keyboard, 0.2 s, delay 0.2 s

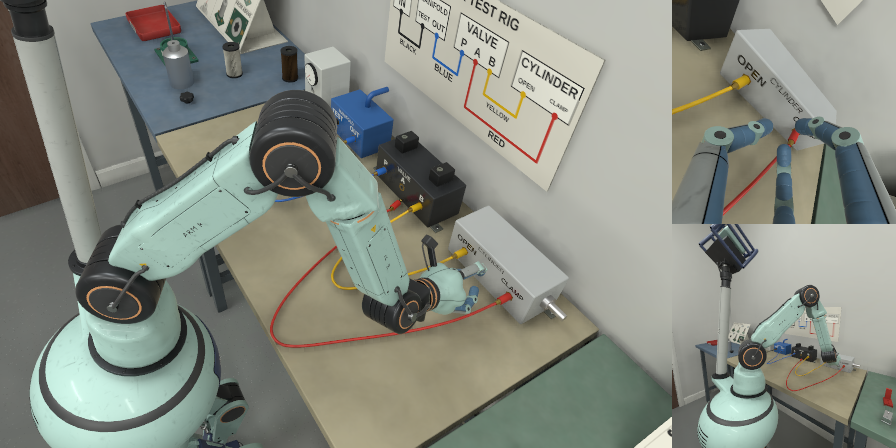R 287 822 627, 71 43 55, 68 -22 -70, 30, tips 0 -23 146, 20 12 147, -19 11 146. Base. Camera 924, 2 73 68, 100 -2 0

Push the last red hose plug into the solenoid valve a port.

> a27 r3 w38 k3 q1 j1 x1
